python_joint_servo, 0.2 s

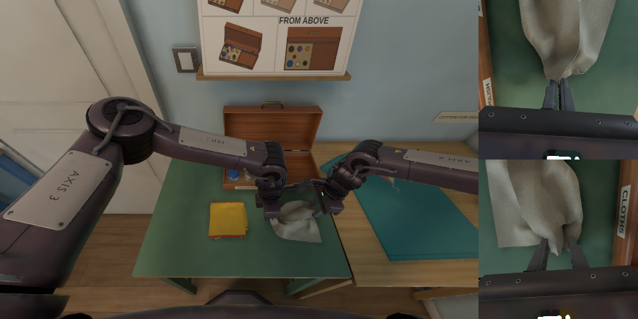R joints 99 61 -124 107 -58 3 44, 432 -274 831, 0 14 -99, 100 0 0, 30. L joints 94 -2 -113 88 -59 5 91, 408 -110 849, 0 -14 -99, -100 0 0, 3. Torso joints 726. Base. Head 0 48. Camera 135 -3 1435, 67 0 -75, 0 -100 0
right.servo_j([1.728, 1.060, -2.161, 1.863, -1.011, 0.045, 0.771])
right.gripper.move(0.030)
left.servo_j([1.647, -0.043, -1.976, 1.531, -1.022, 0.088, 1.586])
left.gripper.move(0.003)
torso.move(0.726)
base.move(0.000, 0.000, 0.000)
head.move(0.000, 0.838)

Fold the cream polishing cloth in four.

right.servo_j([1.781, 1.107, -2.135, 1.931, -1.078, 0.054, 0.793])
left.servo_j([1.647, -0.043, -1.976, 1.532, -1.023, 0.088, 1.587])
left.gripper.move(0.000)
